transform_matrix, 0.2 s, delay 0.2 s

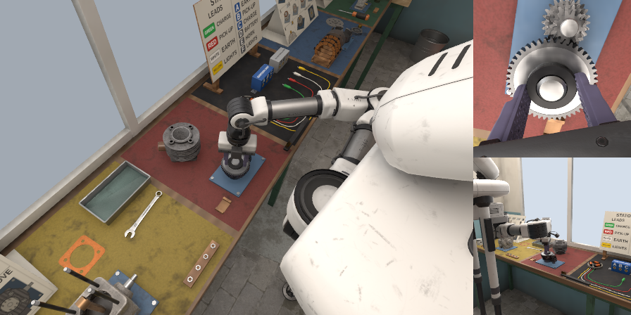R 550 -103 85, 1 0 -100, -78 -63 -1, 50. Base. Camera 234 284 808, 37 -45 -81, -73 -68 5
matrix: 0.627 -0.779 0.006 0.550 -0.779 -0.627 0.000 -0.103 0.004 -0.005 -1.000 0.085; gripper: 0.050
base: 0.000 0.000 0.000

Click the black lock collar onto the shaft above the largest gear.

matrix: 0.627 -0.779 0.006 0.549 -0.779 -0.627 0.000 -0.102 0.004 -0.005 -1.000 0.091; gripper: 0.090
